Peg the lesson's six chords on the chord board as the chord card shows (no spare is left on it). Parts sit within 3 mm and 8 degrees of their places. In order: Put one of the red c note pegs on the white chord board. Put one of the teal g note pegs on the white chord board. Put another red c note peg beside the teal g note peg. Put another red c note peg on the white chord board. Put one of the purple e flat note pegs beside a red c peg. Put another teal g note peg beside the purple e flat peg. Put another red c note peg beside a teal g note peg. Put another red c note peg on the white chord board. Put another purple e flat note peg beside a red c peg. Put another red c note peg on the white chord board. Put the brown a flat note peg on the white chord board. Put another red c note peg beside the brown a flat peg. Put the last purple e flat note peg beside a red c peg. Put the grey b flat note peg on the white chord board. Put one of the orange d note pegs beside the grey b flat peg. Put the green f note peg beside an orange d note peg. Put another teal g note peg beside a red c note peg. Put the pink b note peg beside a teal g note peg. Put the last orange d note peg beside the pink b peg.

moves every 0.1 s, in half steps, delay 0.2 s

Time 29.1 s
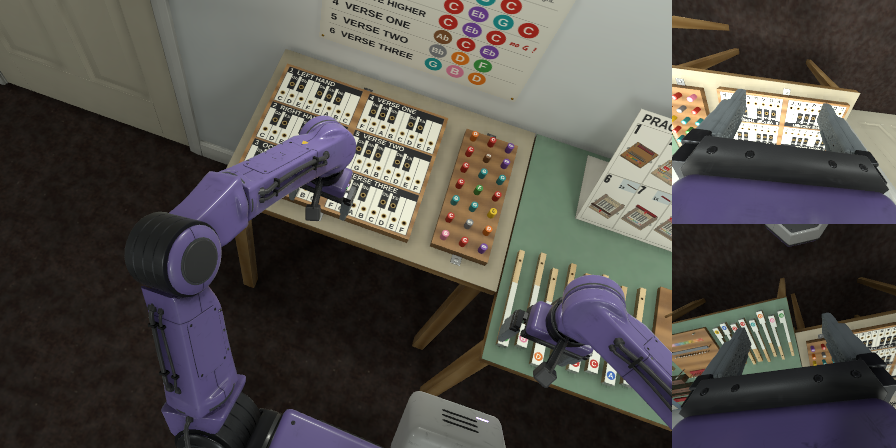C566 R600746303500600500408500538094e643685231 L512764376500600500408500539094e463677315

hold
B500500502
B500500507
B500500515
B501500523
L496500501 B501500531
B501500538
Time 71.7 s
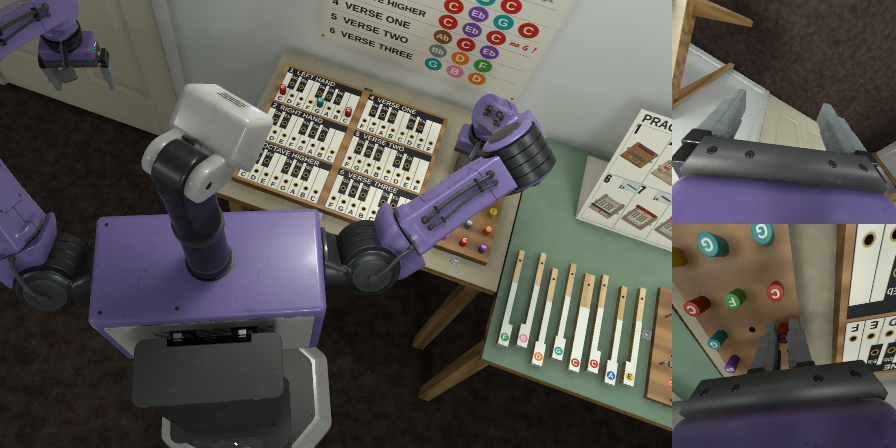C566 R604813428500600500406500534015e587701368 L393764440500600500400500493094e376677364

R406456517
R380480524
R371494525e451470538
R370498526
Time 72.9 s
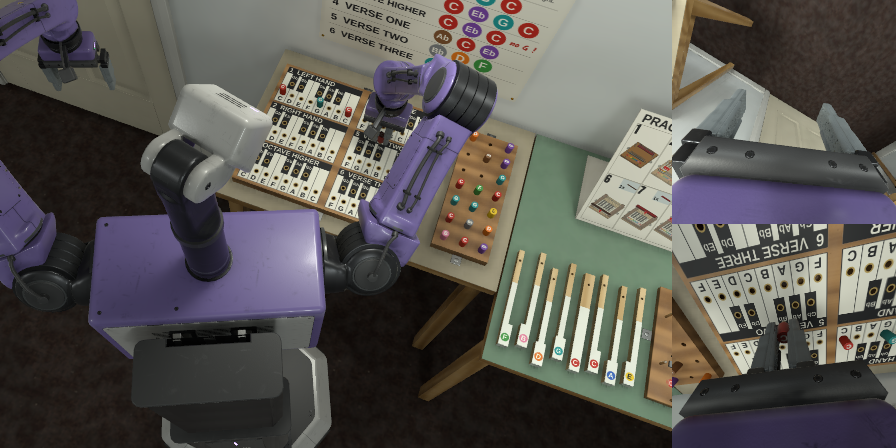C566 R545804440501600500406501534015e558687385 L393764440500600500400500493094e376677364

R370498526
R370500526501500502500
R370498526
R370500526
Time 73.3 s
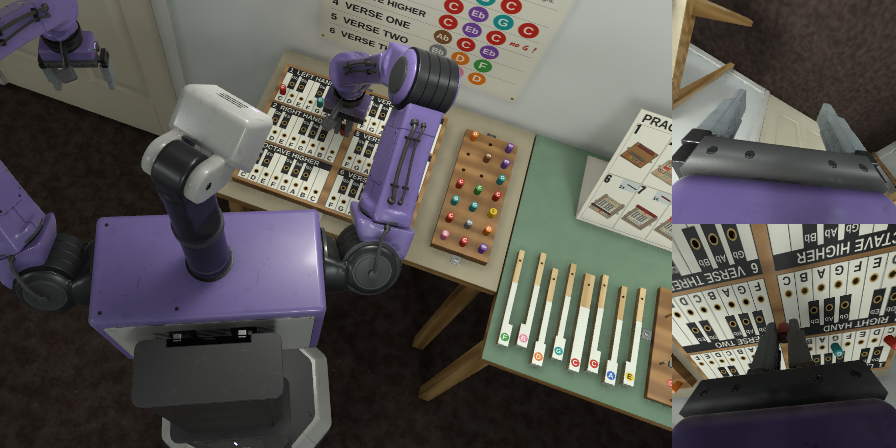C566 R523804444501600500406501534015e544687392 L393764440500600500400500493094e376677364

R370500526e425524524
R371502525
R374504526
R389516523
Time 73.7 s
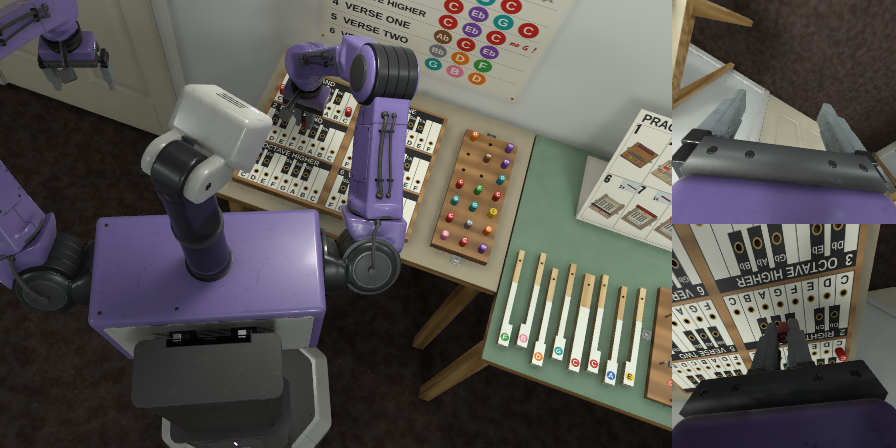C566 R500804449500600500406500534015e530691396 L393764440500600500400500493094e376677364

R408532519
R441542512
R471542507
R495528503
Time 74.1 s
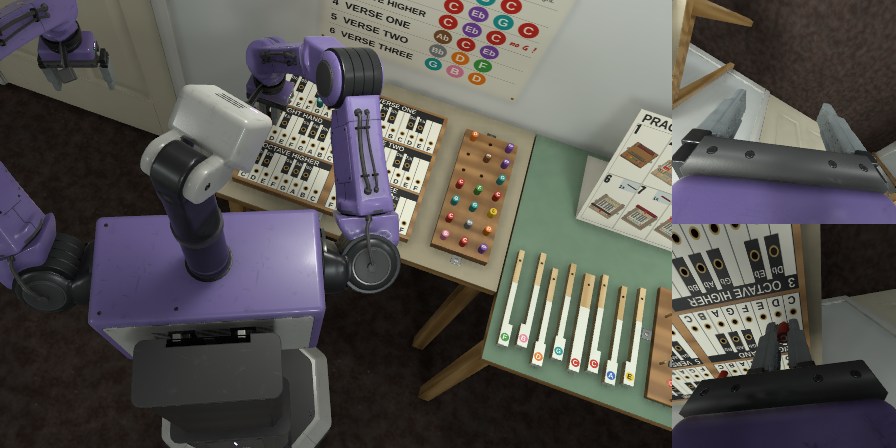C566 R482809452500600500406500534015e518698400 L393764440500600500400500493094e376677364

R503514501
hold
hold
hold
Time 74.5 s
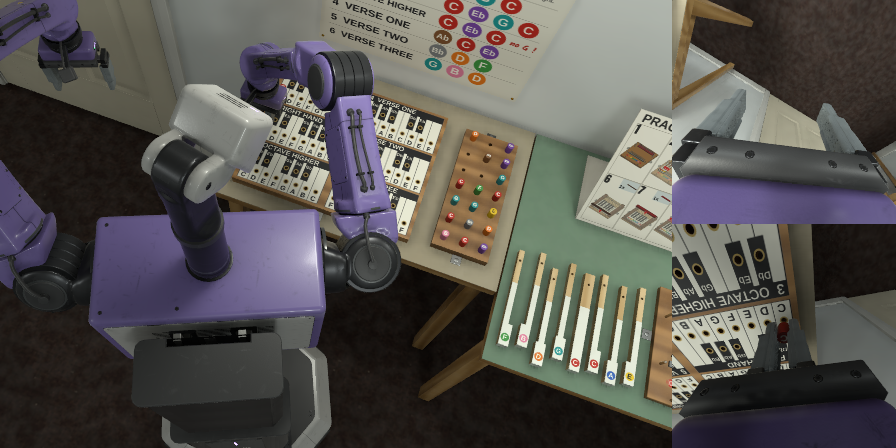C566 R482812452500600500406500534015e517701401 L393764440500600500400500493094e376677364

hold
R500504500
R500508500
R500510500
R500512500
R500512500
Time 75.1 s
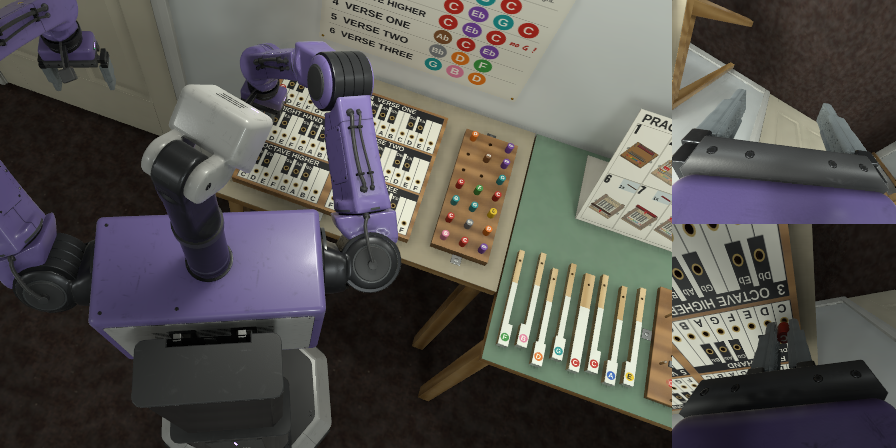C566 R482813452500600500406500534015e517702401 L393764440500600500400500493094e376677364

R500512500
R500512500
R500514500
R500514500
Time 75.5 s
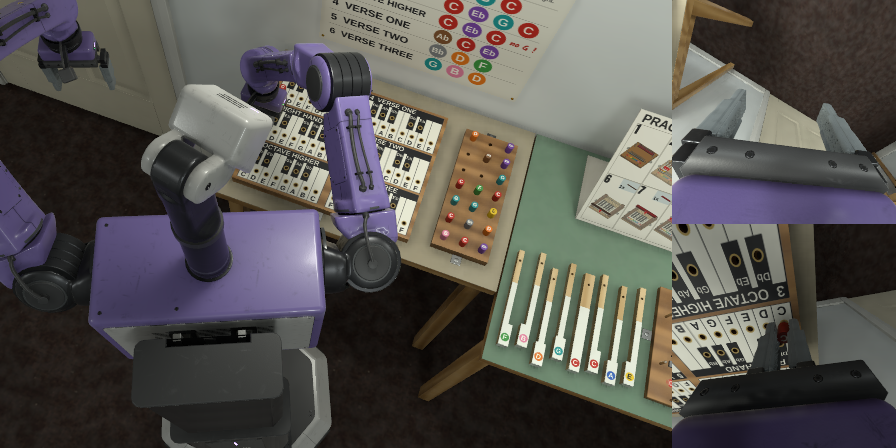C566 R482815452500600500406500534015e517703401 L393764440500600500400500493094e376677364

R500512500
hold
hold
hold
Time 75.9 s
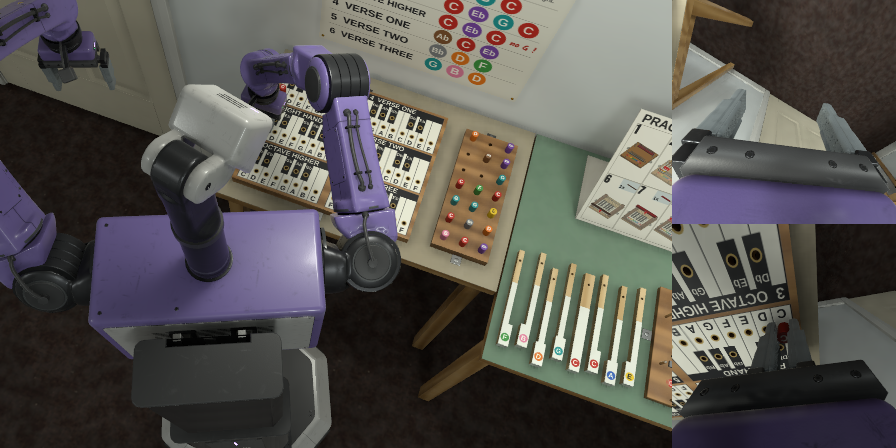C566 R482817452500600500406500534015e516704402 L393764440500600500400500493094e376677364

R500500500500500500514
hold
hold
hold
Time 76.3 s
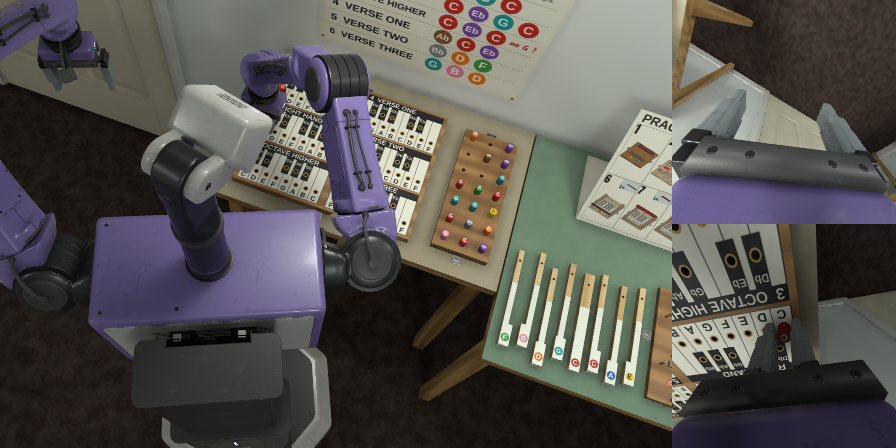C566 R482817452500600500406500534029e516704402 L393764440500600500400500493094e376677364

R500498500
R500484500
R504468500
R525452498
R552448495e548454486
R590458492
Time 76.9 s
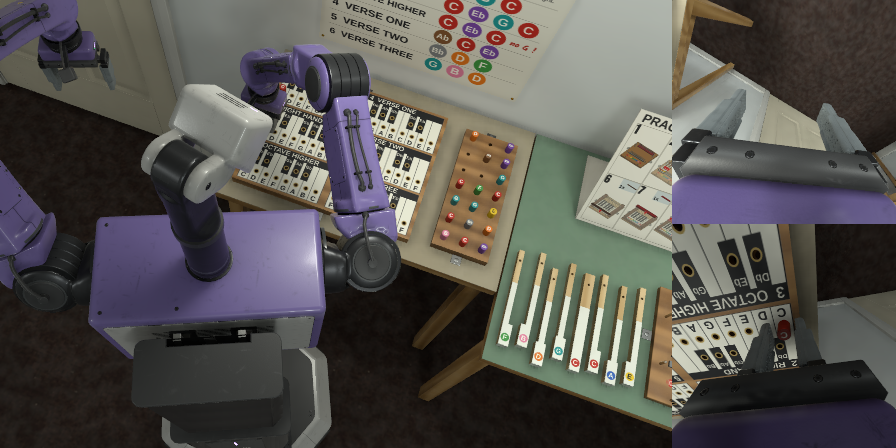C566 R483814453500600500406500534029e517701401 L393764440500600500400500493094e376677364

R618478491
R637494491
R641500491
R640500489
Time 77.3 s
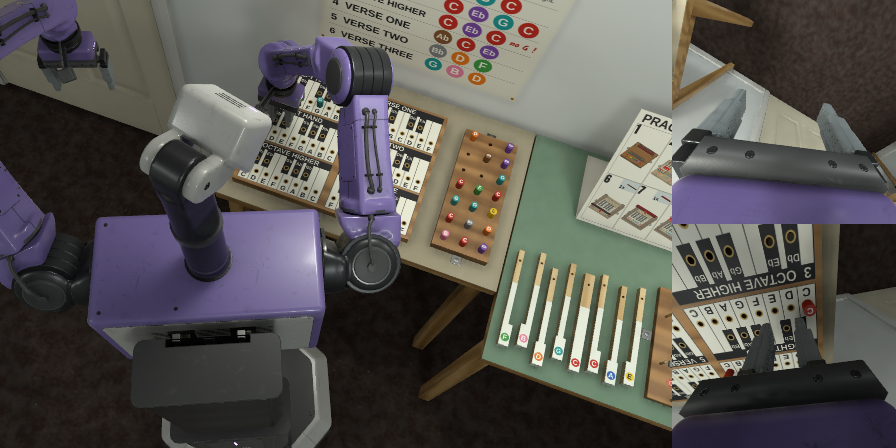C566 R501808451500600501406500534029e530694398 L393764440500600500400500493094e376677364

R640500489e591492480
R640500489
R641500491
R641500491
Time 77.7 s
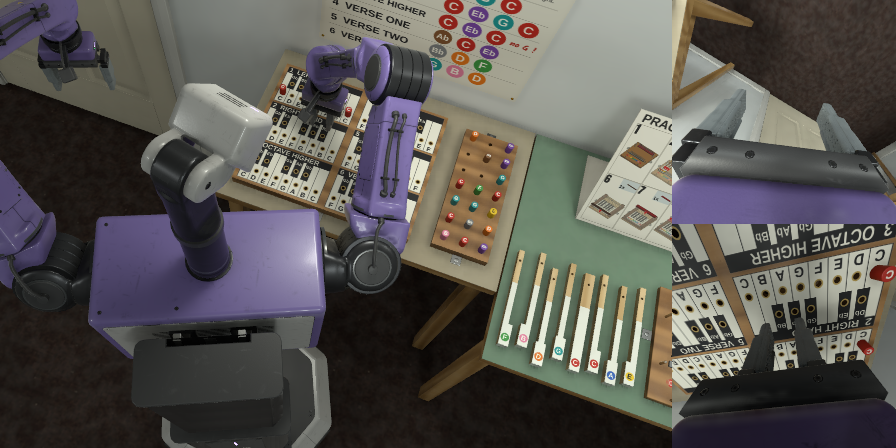C566 R522808450500600501406499534029e546692395 L393764440500600500400500493094e376677364

R641500491
R641500491e581514467
R641500491e580518465
R641500491e577522465
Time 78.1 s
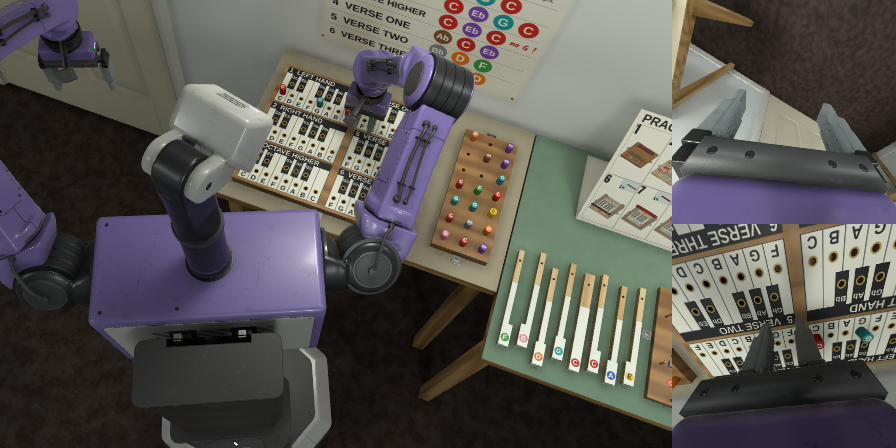C566 R550808448499600500406499534029e560693390 L393764440500600500400500493094e376677364

R640500489e570524465
R641500491e566528465
R641500491e561534466
R641500491e556538469
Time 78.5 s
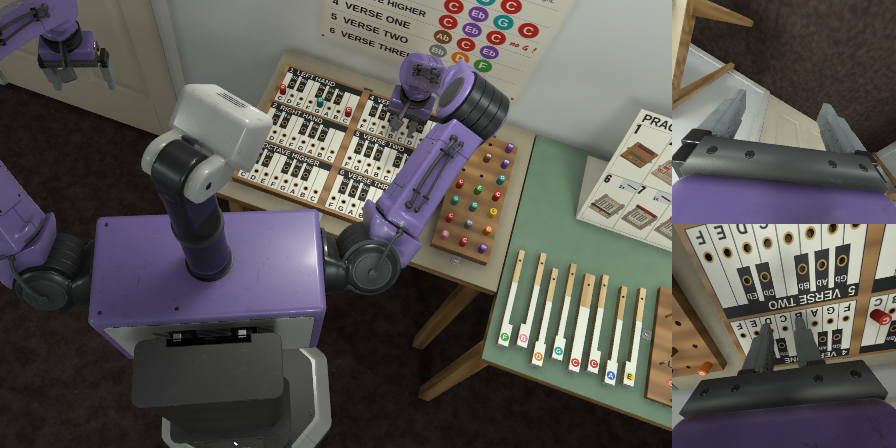C566 R574808446499600500406499534029e573697383 L393764440500600500400500493094e376677364

R641500491e551542472
R640500489e545546478
R638500490e539550482
R638500490e533556488
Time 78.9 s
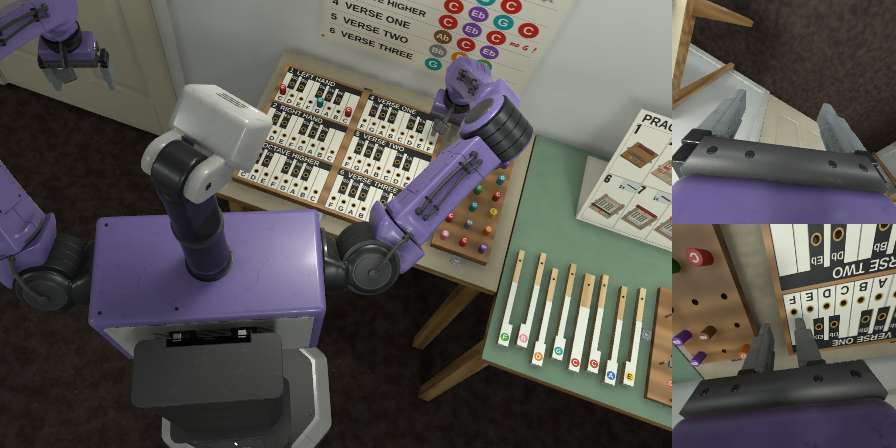C566 R595808445499600500406499534029e583704378 L393764440500600500400500493094e376677364

R637500491
R631502493
R616506492
R585514496
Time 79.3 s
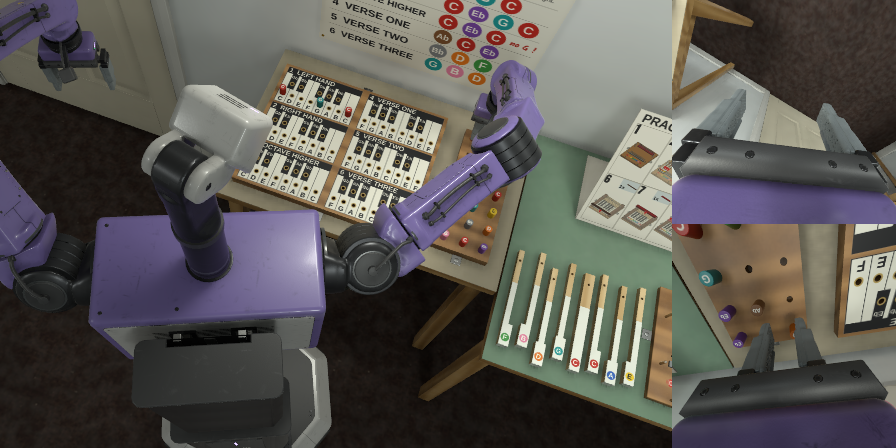C566 R619808443499600500406499534029e587715377 L393764440500600500400500493094e376677364

R553522497
R524518501
R508510502
R501502502
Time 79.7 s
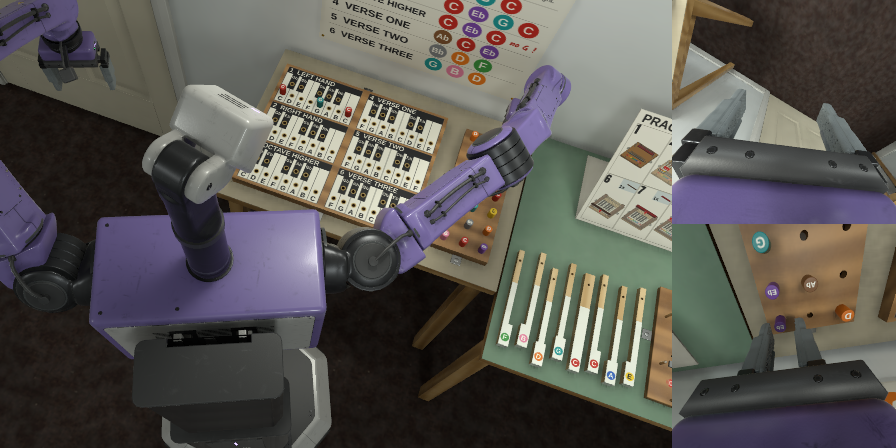C566 R634811442499600500406500534029e587724380 L393764440500600500400500493094e376677364

hold
hold
R500510500
R498520501
R497528499
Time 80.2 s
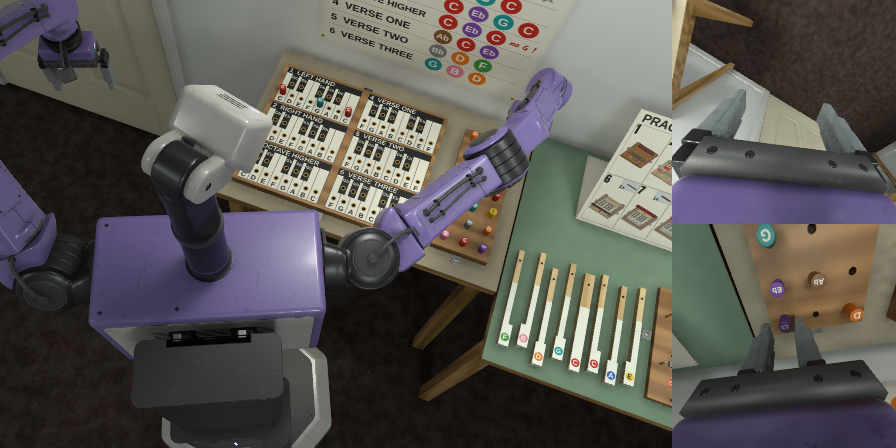C566 R634811442500600500406500534029e587725380 L393764440500600500400500493094e376677364

R497530499
R498524501
R500516500
R500508500
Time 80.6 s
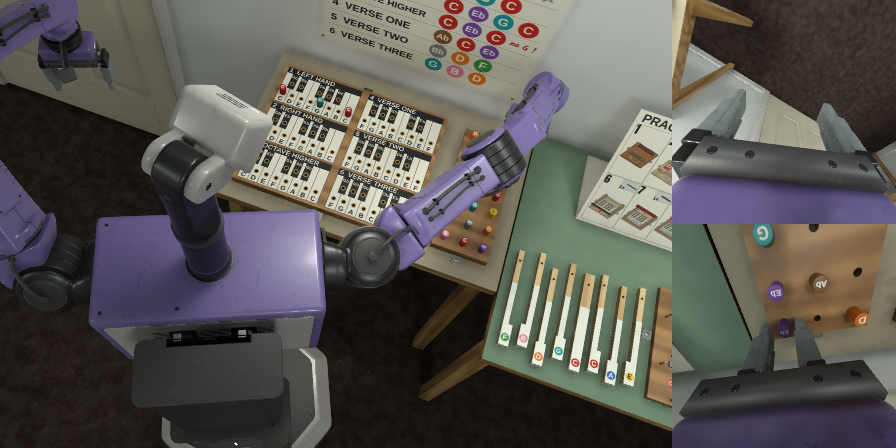C566 R634816442500600500406500534029e587728381 L393764440500600500400500493094e376677364

hold
hold
R500500500500500500479
hold
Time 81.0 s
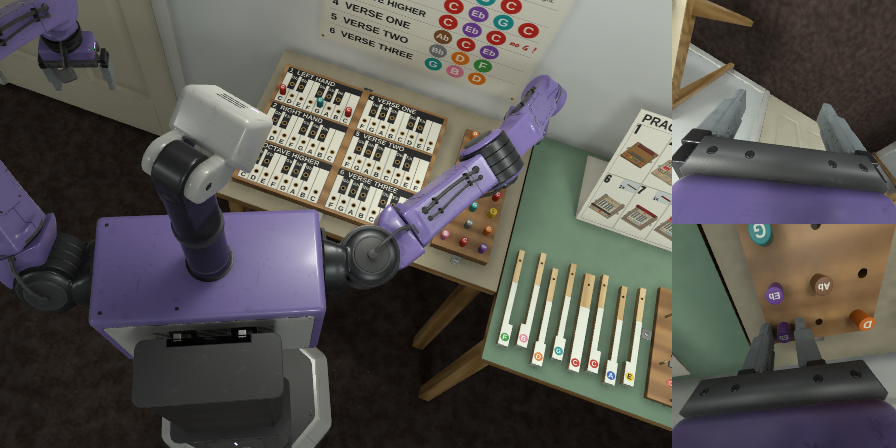C566 R634817442500600500406500534029e586729382 L393764440500600500400500493094e376677364

hold
hold
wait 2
R500484500
R497466499
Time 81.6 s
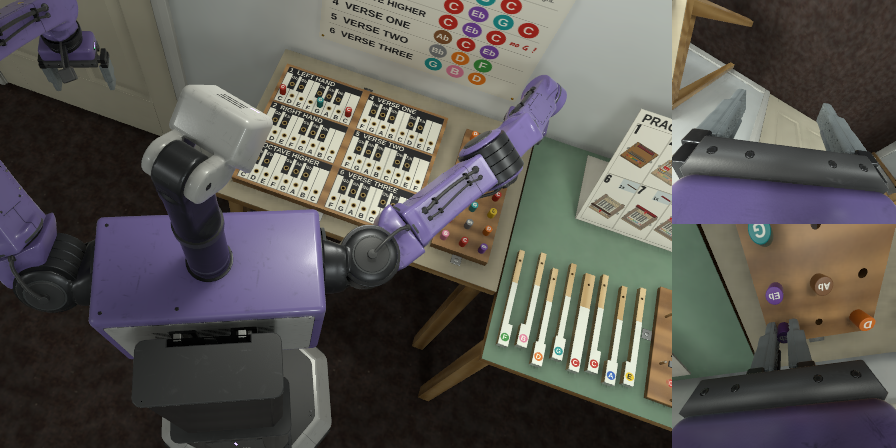C566 R634818442500600500406500534015e586729382 L393764440500600500400500493094e376677364

R488442500
R468428502
R432436505
R399456510e498422475
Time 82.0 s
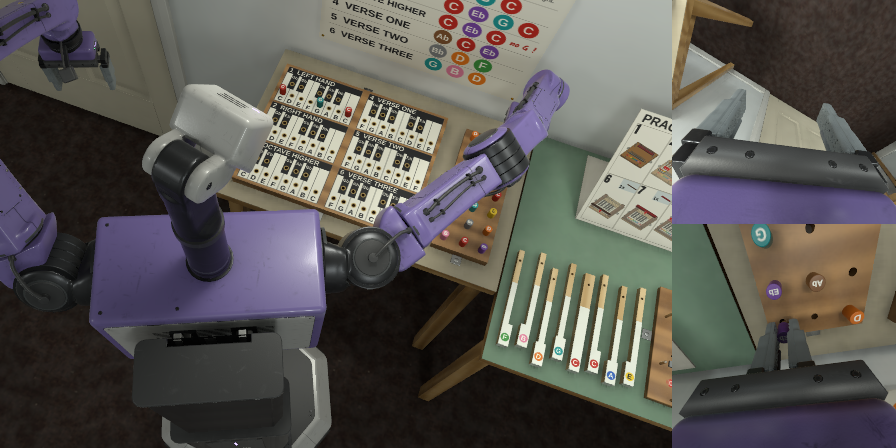C566 R632810443500600501406500534015e587722379 L393764440500600500400500493094e376677364

R375480513e487430487
R365492515e479440497
R362498514e470446509
R362500514e465452515
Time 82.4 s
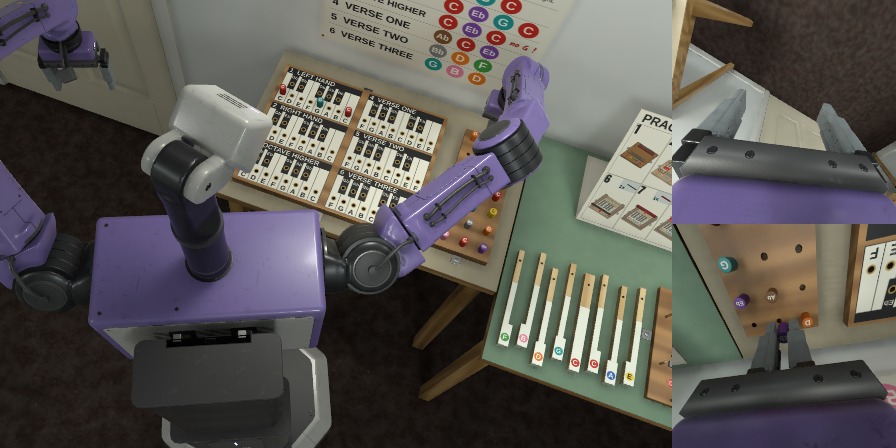C566 R613804445501600500406500534015e586709376 L393764440500600500400500493094e376677364

R362500514e459456521
R361500513e455462526
R362500515
R364500513
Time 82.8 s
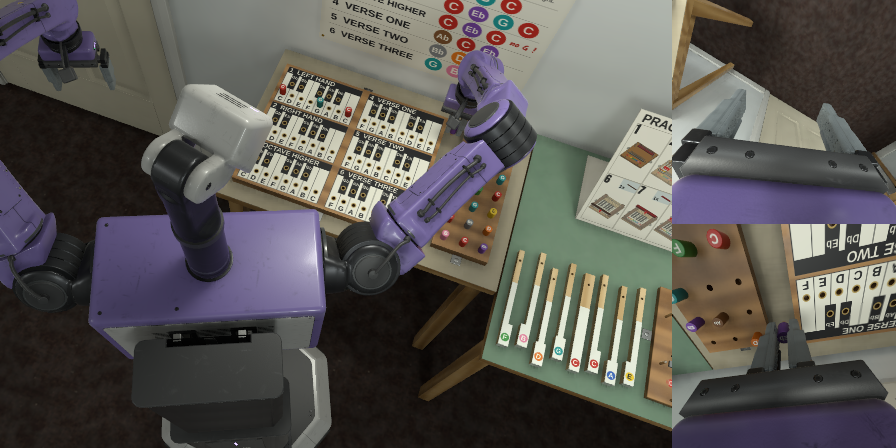C566 R590804447501600500406500534015e579701380 L393764440500600500400500493094e376677364

R364500513
R364500513
R362500515e434482535
R364500513e434486535
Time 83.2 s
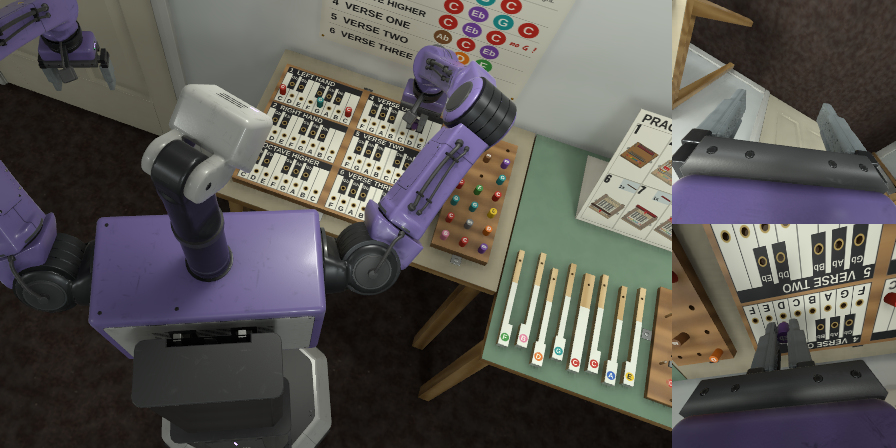C566 R563804450500600500406500534015e568695385 L393764440500600500400500493094e376677364

R364500513e432490534
R365498515e426492533
R364500513e422496531
R363498516e421500529
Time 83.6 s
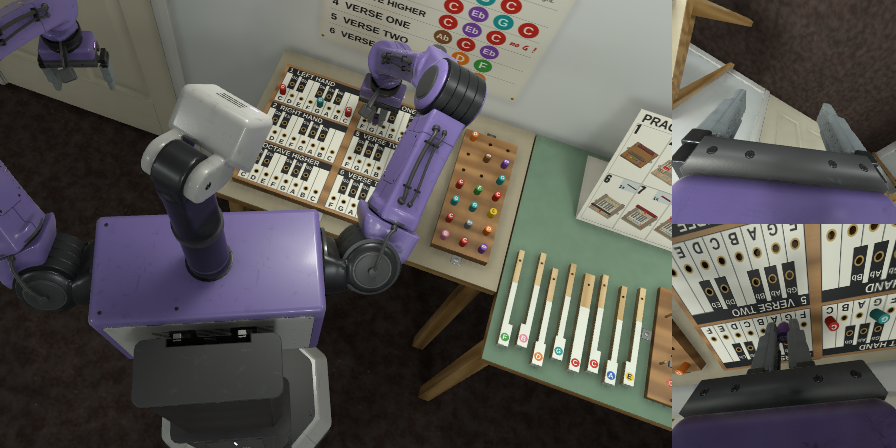C566 R540804452500600500406500534015e556693392 L393764440500600500400500493094e376677364

R364500513e420506527
R365500515e419510526
R365502512e418514524
R369502515e419518521
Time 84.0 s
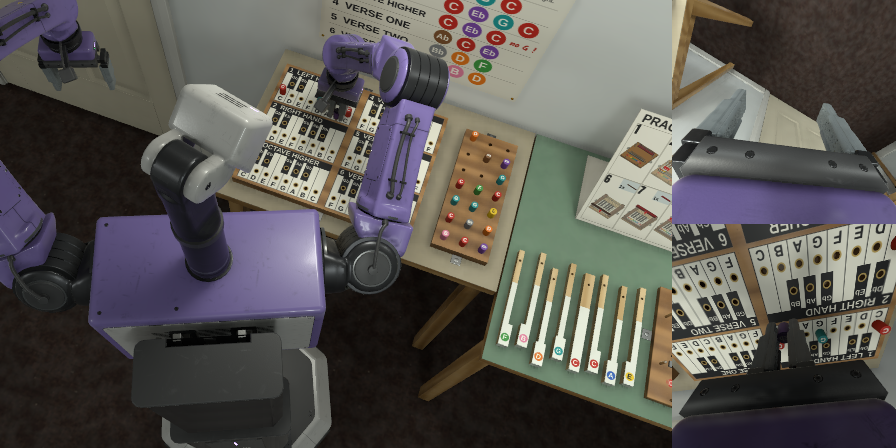C566 R516804455500600500406500534015e542693397 L393764440500600500400500493094e376677364

R382516512e426528521
R400532511
R435542506
R469542503
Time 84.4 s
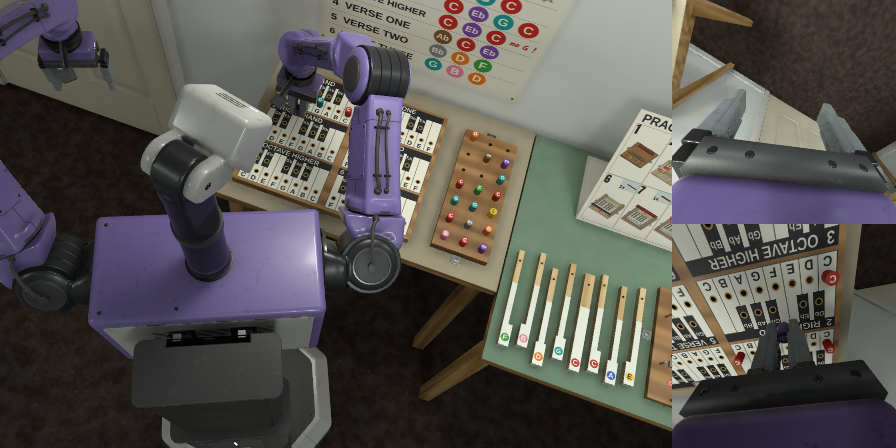C566 R498807457500600500406500534015e528698400 L393764440500600500400500493094e376677364

R491530501
hold
hold
hold
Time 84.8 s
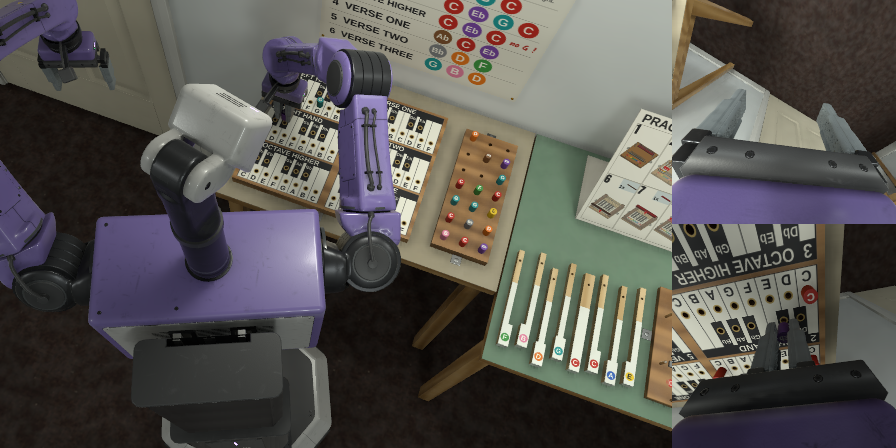C566 R494813457500600500406500534015e525702402 L393764440500600500400500493094e376677364

hold
R503502501
R503506501
R503510501
R502512499
